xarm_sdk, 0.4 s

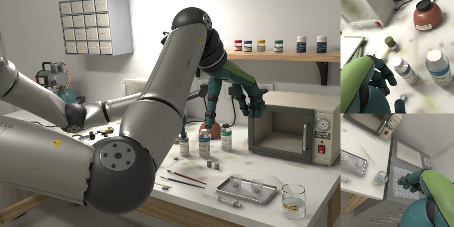R 620 0 321, 0 0 -100, 90 45 0, 96, tips 15 -12 123, 21 106 124, 4 106 125, -13 107 122, -28 104 102. L 612 528 99, 13 1 -99, 0 -100 -1, 14, tips 17 -27 106, 17 -68 108, 6 -43 75, -10 -40 66, -22 -39 59. Camera 385 -725 548, 14 95 -27, 98 -16 -6
right.set_servo_cartesian([620.1, -0.3, 321.2, -180.0, -0.1, 116.5])
right.set_gripper_position(850)
right.move_thumb(14.9, -12.0, 123.1)
right.move_index(21.1, 105.6, 124.2)
right.move_middle(3.9, 106.3, 125.3)
right.move_ring(-12.6, 106.7, 121.6)
right.move_little(-28.2, 104.3, 102.2)
left.set_servo_cartesian([611.5, 528.0, 99.3, -179.5, -7.8, -0.2])
left.set_gripper_position(121)
left.move_thumb(17.1, -26.7, 106.3)
left.move_index(17.3, -67.6, 107.8)
left.move_middle(6.0, -43.2, 74.8)
left.move_ring(-9.9, -40.0, 66.0)
left.move_little(-21.5, -39.0, 59.4)

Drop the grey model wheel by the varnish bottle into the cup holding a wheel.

right.set_servo_cartesian([620.1, -0.1, 321.2, -180.0, -0.1, 116.5])
left.set_servo_cartesian([590.1, 555.9, 56.9, -179.4, -7.7, 9.0])
left.move_thumb(17.1, -26.8, 106.2)
left.move_index(17.5, -67.9, 107.9)
left.move_middle(6.0, -43.2, 74.9)
left.move_ring(-9.9, -40.1, 66.0)
left.move_little(-21.1, -38.3, 59.4)
